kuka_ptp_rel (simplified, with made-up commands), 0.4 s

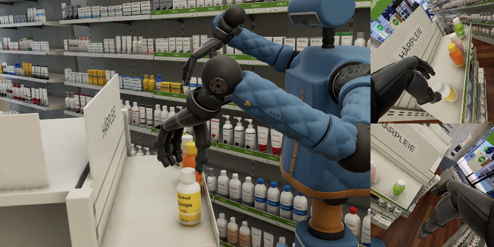R joints 118 21 -81 112 -97 99 -91, 414 -27 237, 0 0 -100, 100 0 0, 96, tips 17 -13 122, 29 106 123, 6 107 125, -18 107 121. L joints 58 65 -22 82 95 -92 -35, 491 463 141, 3 -4 -100, -70 72 -4, 50, tips 17 -14 124, 27 -80 125, 6 -80 124, -15 -77 121. Torso joints 503. Camera 503 1231 426, -1 -97 -26, -100 3 -5

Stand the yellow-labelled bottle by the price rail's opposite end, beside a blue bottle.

R: PTP_REL {A1 0.05, A2 -0.10, A3 0.02, A4 0.01, A5 0.04, A6 0.06, A7 0.10}
L: PTP_REL {A1 7.77, A2 1.66, A3 1.78, A4 2.47, A5 2.37, A6 -8.59, A7 5.70}
L: GRIP(62.0)
L: SET_ring({ring_x -0.8, ring_y -2.3, ring_z 0.1})
